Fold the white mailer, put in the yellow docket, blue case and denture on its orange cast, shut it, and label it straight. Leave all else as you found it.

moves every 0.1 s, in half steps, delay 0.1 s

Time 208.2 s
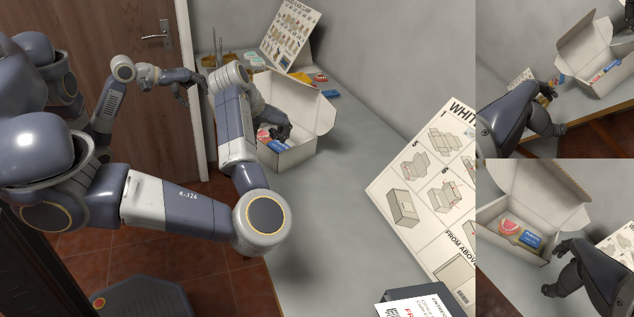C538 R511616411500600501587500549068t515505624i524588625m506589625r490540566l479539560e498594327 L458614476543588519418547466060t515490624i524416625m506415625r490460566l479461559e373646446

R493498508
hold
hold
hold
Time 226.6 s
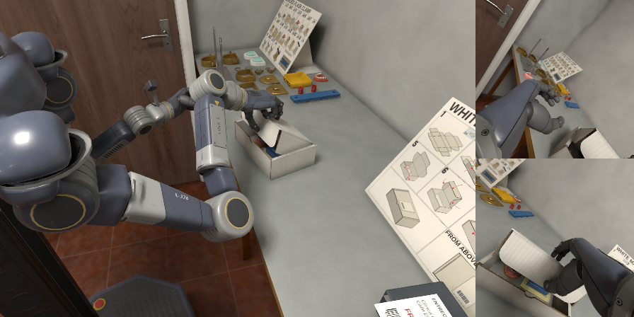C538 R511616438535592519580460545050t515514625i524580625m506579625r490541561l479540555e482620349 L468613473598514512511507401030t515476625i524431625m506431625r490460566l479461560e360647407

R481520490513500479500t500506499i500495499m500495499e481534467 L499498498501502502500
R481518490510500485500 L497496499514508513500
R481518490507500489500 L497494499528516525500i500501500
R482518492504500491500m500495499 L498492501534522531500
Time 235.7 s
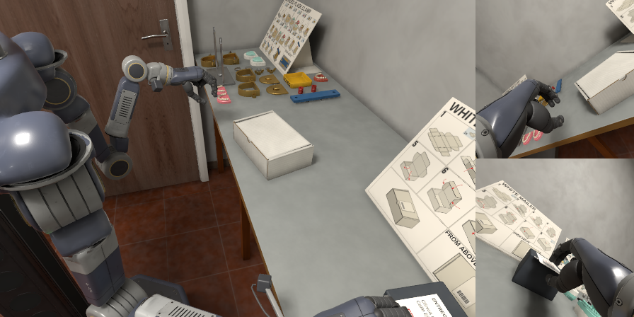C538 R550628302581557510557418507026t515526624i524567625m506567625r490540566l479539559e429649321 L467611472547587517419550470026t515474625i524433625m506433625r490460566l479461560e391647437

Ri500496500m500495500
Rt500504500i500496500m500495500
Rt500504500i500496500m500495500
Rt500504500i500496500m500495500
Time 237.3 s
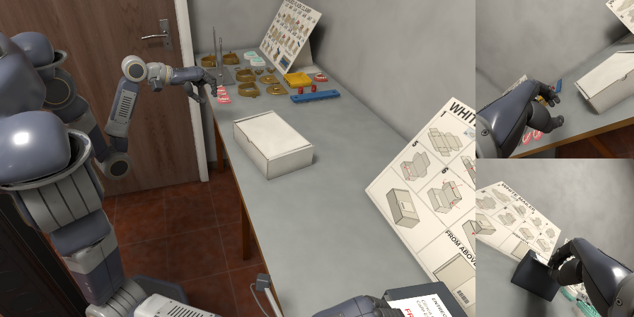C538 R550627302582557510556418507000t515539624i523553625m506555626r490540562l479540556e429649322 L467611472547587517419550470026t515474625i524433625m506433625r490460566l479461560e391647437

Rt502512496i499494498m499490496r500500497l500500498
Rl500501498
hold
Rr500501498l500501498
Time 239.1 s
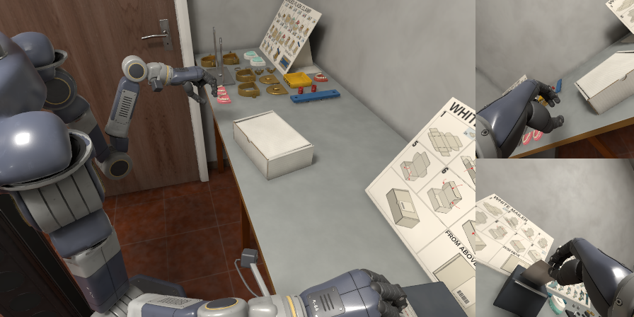C538 R543606301581557510557418507000t515541624i524552624m507552625r490543556l478542551e434648316 L467611472547587517419550470026t515474625i524433625m506433625r490460566l479461560e391647437

hold
hold
hold
R491488544500498500500 L525500495501518506500t500497499i500501500m500501500
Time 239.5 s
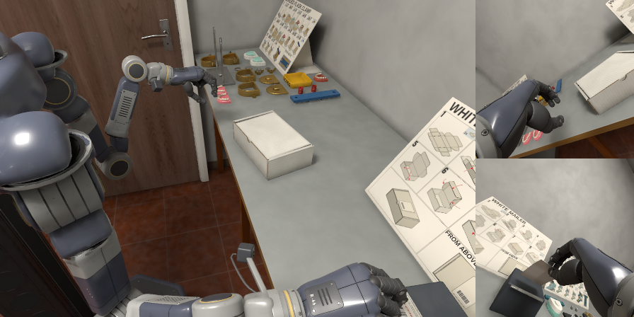C538 R543604301581557510557418507000t515541624i524552624m507552625r490543556l478542551e434648315 L468611472547587517419550470026t515474625i524433625m506433625r490460566l479461560e391647437

R482478586500496500500e487504517 L550500490502536512500t500492498i500504499m500503499r500500498l500500498
R482476605499494498500 L560500491503542514500t500499500i500501500m501500500r499500500l500500499
R481476603499494498500 L561502490501542513500t500495499i500502499m500502499r500500499
R480476601500492500500 L560500489501542513500t500501501i500502501m500502501r500500501l500500501
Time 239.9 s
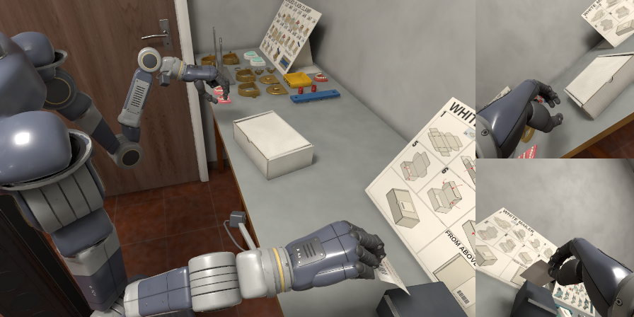C538 R540600319581557512556418509000t515541624i524552624m507552625r490543556l478542551e432649318 L478612470542590507410542492020t515469624i524435625m507434625r490460566l479461559e399643444

R481474599500492500500 L561498486502542512500t500498501i500504501m500504501
R481474599500492500500 L561498486502542512500t500498501m500504501
R481476599500492500500 L562500488501542513500t500496500i500507500m500505500
R479478600497494499500 L562500488501542513500i500504500
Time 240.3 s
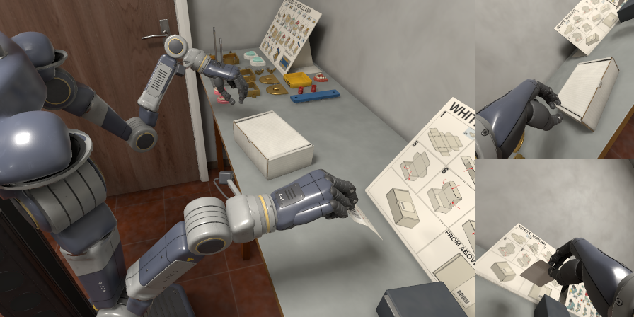C538 R535595341580557517556418512000t515541624i524552624m507552625r490543556l478542551e433649321 L492612467532595496408532522013t515467625i524439626m506439626r490460566l479461560e410634454

R480480601497494499500 L562502488502542512500t500494499i499504499m500503499r500500499l500500499
R479482600500494500500 L562502488502542512500t500497500i500505499m500503500r499500500l501500500
R479488600500494500500 L558500488502538512500t500496500i500506500m500505500r499500500
R477496601499494498500e537492509 L534498492501522506500t500497500r500500501l500500501
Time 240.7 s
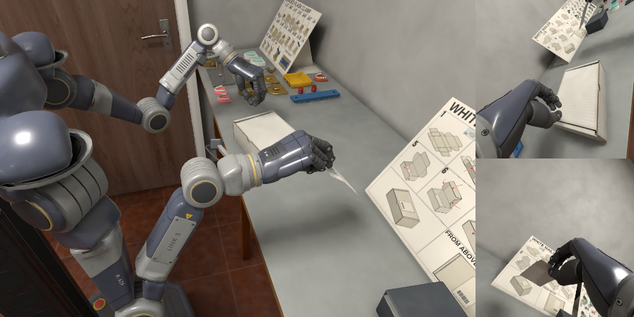C538 R530591366579558520555418516000t515541624i524552624m507552625r490543556l478542551e442648323 L507613464518598488419521554002t515462624i524446626m506444625r490460566l479461559e425616462

R474504600499494498500 Lt500496500i500504500m500505500
R473508598500494500500 L497500499t500496500m500504500
R472512599500492500500 Lt500494498i499505498m500504498r500500499l500500499
R473516598500494500500 L497500499500500500500t501486495i498508497m499507497r500500497l501500497
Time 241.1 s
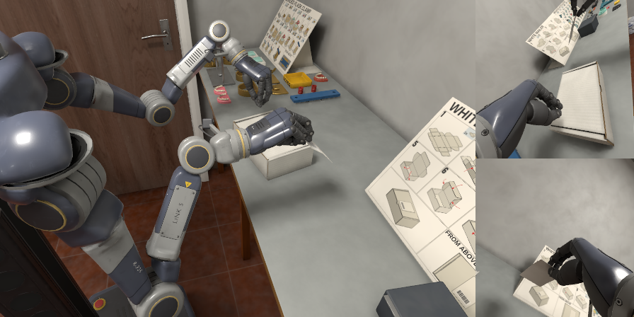C538 R526593386579557523554418518000t515541624i524552624m507552625r490543556l478542551e447647325 L509613464517598488420521557000t515459625i524449626m506449626r490460567l478461560e427615462

R473520598500494500500 Lt501486495i498507497m499507497
R473520598499494498500 Lt501495498i499502499m500502499r500500497l501499497
R473518598499494498500e539484535 Lt500498499m500501499r500500497l501500497
R472518597500494500500e542480541 Li499502499r500500497l500500498
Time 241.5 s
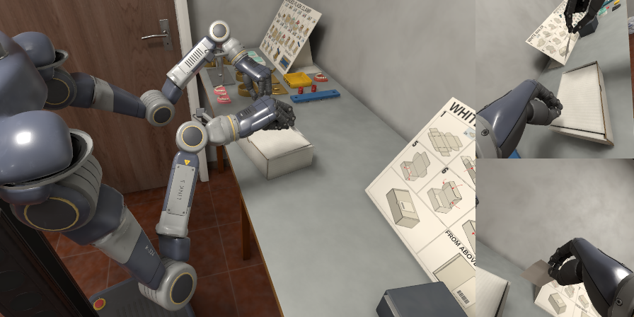C538 R519598411578557527553418521000t515541624i524552624m507552625r490543556l478542551e455644334 L509613464517598488420521557000t515458624i524450625m506449625r490460562l479460556e427615462

R472520597500494500500e536478546 Lr500499498l500499498
R471520598500494500500 Ll500499499
R473520594500494500500
R480528569500496500500
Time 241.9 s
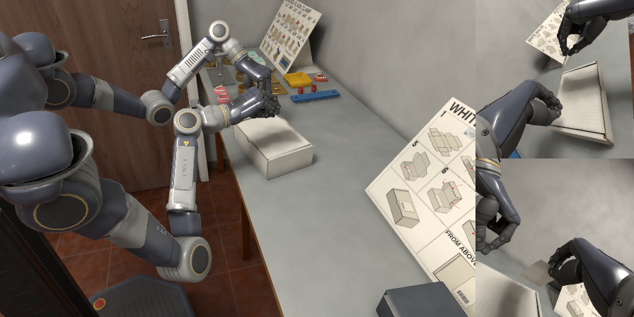C538 R514602430577557529552418523000t515541624i524552624m507552625r490543556l478542551e460640342 L509613464517598488420521557000t515458624i524450625m506449625r490459560l479460554e427615462

R486536540500496500500 Ll500500501
R490540515
R490538499501498497500
R489534493501500495500
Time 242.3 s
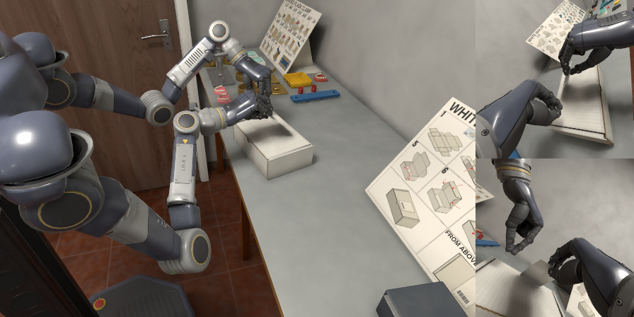C538 R511609438576557531552418525000t515541624i524552624m507552625r490543556l478542551e460640346 L508613464517598488420521557000t515458624i524450625m506449625r490459561l478460555e426615462

R486534492503500494500
R485530490503500494500
R486528492501500495500
R486526492501500495500
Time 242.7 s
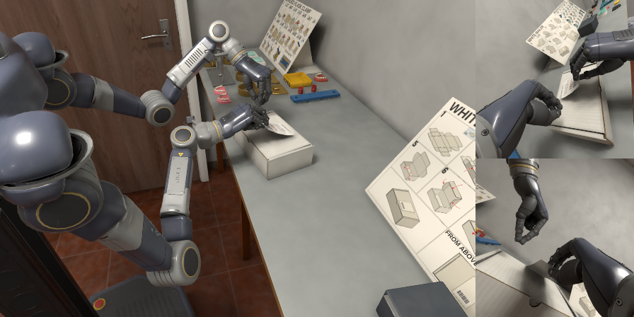C538 R508616437579553532548415523000t515541624i524552624m507552625r490543556l478542551e454643342 L508613464517598488420521557000t515458624i524450625m506449625r490459561l478460555e427615462

R486524492502502496500
R486522492502502496500
R487520494501500495500
R493512495
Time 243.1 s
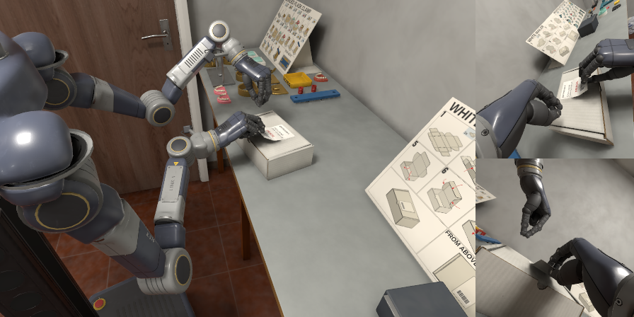C538 R506622435581550532545413521000t515541624i524552624m507552625r490543556l478542551e450645338 L508613464517598488420521557000t515458624i524450625m506449625r490459561l478460555e427615462

R496504498502500499500
hold
hold
hold
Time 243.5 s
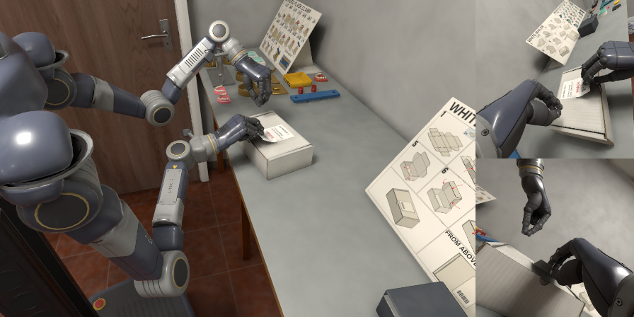C538 R505623435581549532544413521000t515541624i524552624m507552625r490543556l478542551e449646337 L509613464517598488420521557000t515458624i524450625m506449625r490459561l478460555e427615462

hold
Rt501510496i498493497
R498498497
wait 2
L520506470
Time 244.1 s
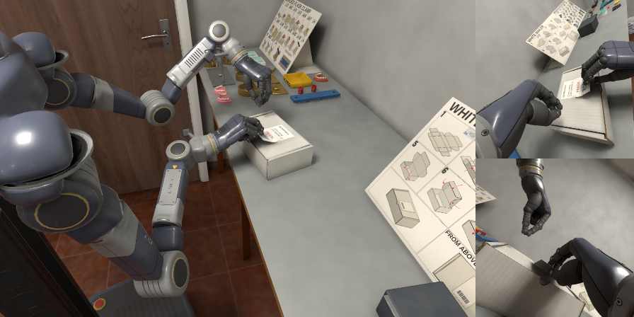C538 R505623435581549533544413521000t515541624i523552624m507552625r490543556l478542551e448646337 L509613464517598488420521557000t515458624i524450625m506449625r490459561l478460555e427615462

L540514440
L549520428
L547520429
L544520436
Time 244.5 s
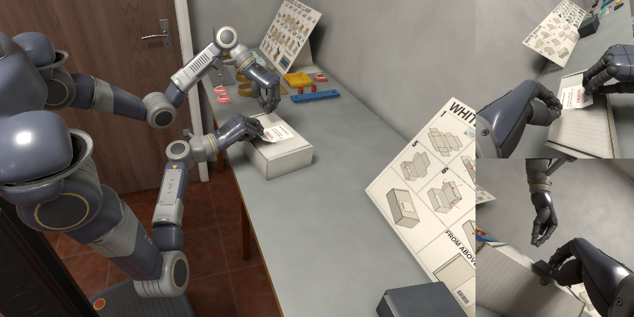C538 R505623435581549533544413521000t515541624i523551624m506552625r490543556l478542551e448646337 L516616454517598488420521557000t515458624i524450625m506449625r490459561l478460555e430615457

L539522443
L523526464
L507530484
L500530496
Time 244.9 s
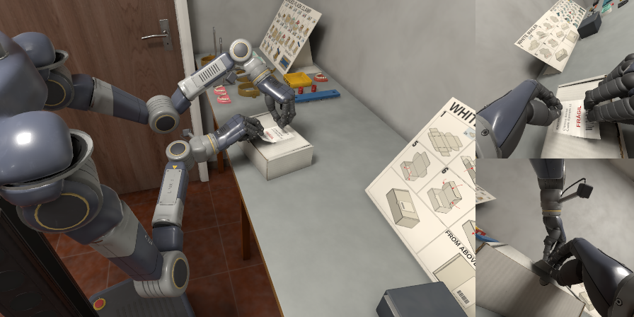C538 R505623435581549533544413521000t515541624i523551624m506552625r490543556l478542551e448646337 L524622442516598488420520557000t515458624i524450625m506449625r490459561l478460555e432616451

R501498497t500508497i499495498m500497498 L499526498
R507492496t500503499i499498499m500499499 L497516499
R513488495499500503500t500499500i500501500m500501500 Lt501494498i499504499m500503499
R516490496494500517500t500498500i500502500m500502500 Lt502487496i498507497m499507497l500500499
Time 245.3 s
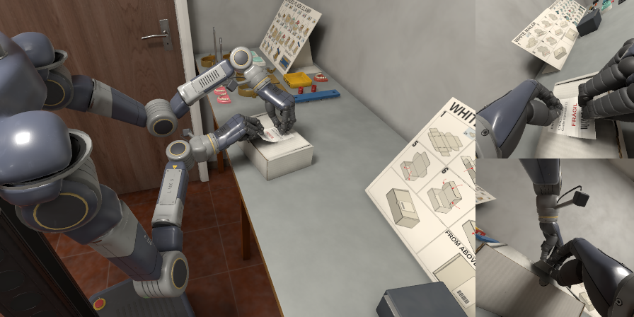C538 R506622435581549533544413521000t516540624i523552624m507552625r490543556l478542551e449646337 L524625442518598488420521557000t515457623i524449625m506449625r490459561l478460555e431618451

R515494498487500533500t500497500i500504500m500503500e536482526 Lt502482493i497511496m499509495r500499498l500500498
R511496503481500539500t499496500i500505500m500504500 Lt502483493r500499497l500499498
R509498504480500541500t499493500i500506500m500507500r500498504l500498504 Lt502484493i498510496l501499498
R509498504483500542500t498492501i500505501r500499504l500499503 Lt502486493i498509496m500507496r500499498l500499498
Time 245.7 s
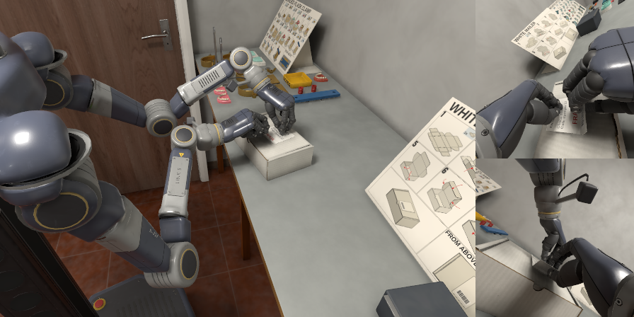C538 R508622435567570526563428530004t516537623i523556624m507556625r490543556l478542551e457641345 L524626442517598488420521557000t515454623i524450626m505450625r490458558l478459553e431618451

R509500504482500540500t499491501r500498507l501498505 Li498508496m499507496
R508502502480500541500t499493501r500500504l501500503 Lr499499498
R508502502482500540500r500501503l500500503 Lt502486493
R502498499487500533500i500501500r500500502l500500502
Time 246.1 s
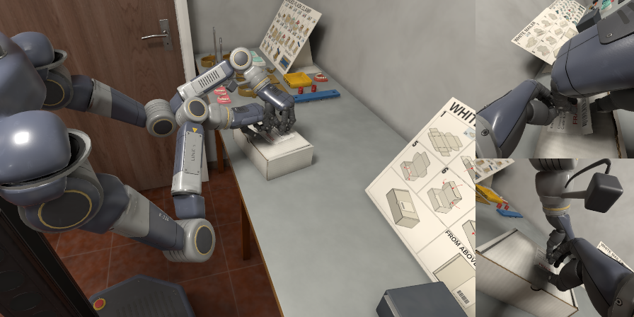C538 R509622435545588516580452537016t515529624i523561625m507561625r490541562l478540556e463635352 L524626442517598488420521557000t515453622i525451625m504451624r490457557l478458551e431618451

R493494495491500524500r500500502 Lt502487494i496507497m501506497
R482490492493500516500l501500501
R472484488496500509500t499499501r500499501l501500501 Lt502487495i496508497m502506497
R461474483501500502500t499500501 L497506499
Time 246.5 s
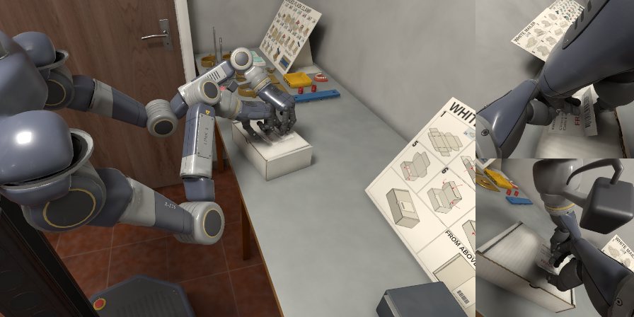C538 R507622434526596507587473541017t515529624i523561625m507561625r490541565l478540558e467630359 L525626442517598488420521557000t515452622i524451625m504452623r489457556l478458551e431618451

R457468474503500494500t500498500i500504500m499505500r500499501l500499501
R475472448504498491500t501499499
R498474420505496493500i500504500m500504500e499524450
R509476407508496493500t500496500i500506500m500506500e498526441
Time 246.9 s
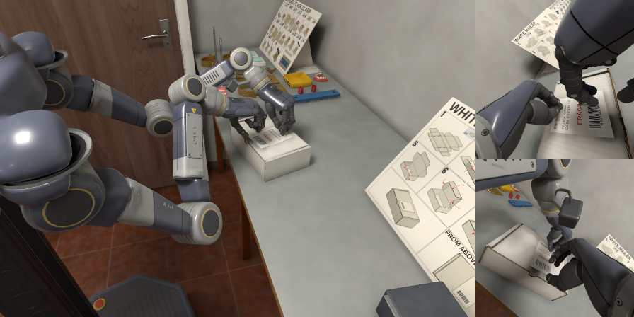C538 R500616428530595509586469541022t515527625i523564625m506565625r490540566l478539559e466632357 L525626442518598488420521557000t516452622i525449626m507451624r489457556l478458551e431618451

R511476406507496492500e491526443 L496506498
R510476409505494493500t500492500i500508500m500508500 L479506503
R510474409505494493500t500496500i500504500m500503500 L461504508
R507474408505496493500t500491500i500508500m500508500 L450504501t501487494
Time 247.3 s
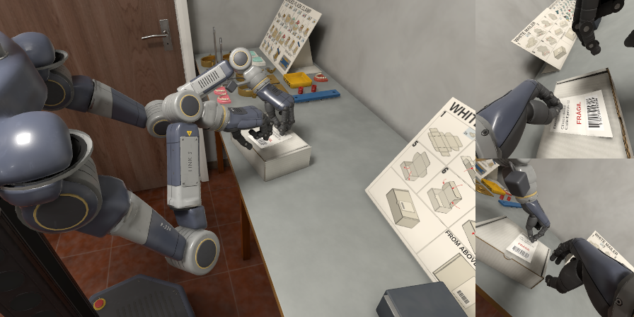C538 R503611408534593516582462542033t515523624i523571625m506572625r490540566l478539559e464638344 L523626442518598488420521557000t516452622i525449626m507451624r489457556l478458551e430619451

R507474408505496493500t500496500i500503500m500503500 L446502490
R507476408507496492500t500490500i500509500m500510500 L446502482e469530502
R509478414507496492500 L449502479
R504486447 L456500472
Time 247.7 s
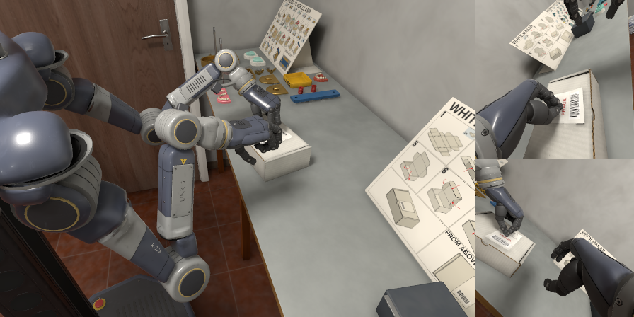C538 R506605386540589522578454543053t515513624i523581625m506581625r490540566l478539559e457643332 L511626440518598488420521557000t516452622i525449626m507451624r489457556l478458551e422627451

L467500466t500494498i497507497m499503498r500499498l500499498
L491500464t499503500i499502499m498499500
R498498501 L512500465t500503500m498498501r500500501l501501501
L531498482t500499499i499504499m499500500r500501504l501502503
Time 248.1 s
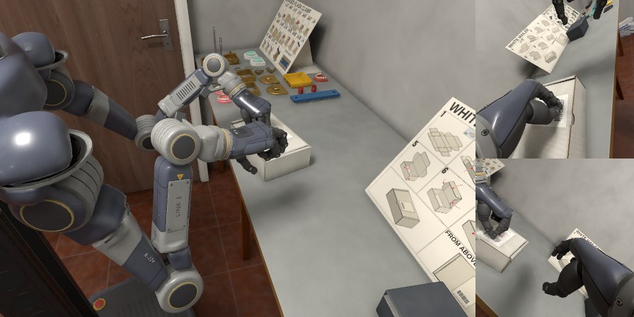C538 R506604381541588523577453543059t515509624i523584625m506584625r490540566l478539559e457643332 L507626433517598488420521557000t516454622i524448626m506451624r490457554l477457550e421630448

L542498501t501491496i498508497m500504498
L547500517t502488495i497509496m500505497r500500501
R498500501 L547500522t502487495i497510496m500506497r500500499l500499499
L547500522t501486495i496510496m500506497
